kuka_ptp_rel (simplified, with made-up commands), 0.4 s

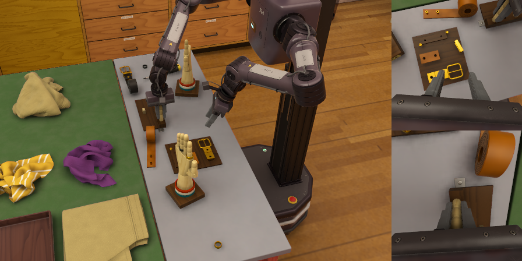R joints 93 -7 -126 58 -59 21 69, 545 25 51, 0 0 -100, 100 1 0, 16. L joints 103 73 -119 139 -56 -27 -52, 392 207 144, 41 -14 -90, -33 -95 0, 46. Torso joints 740. Camera 808 1482 1295, -20 -71 -67, -96 27 1

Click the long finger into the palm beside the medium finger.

R: PTP_REL {A1 5.30, A2 2.77, A3 3.58, A4 5.32, A5 -3.84, A6 0.78, A7 0.79}
R: GRIP(0.4)
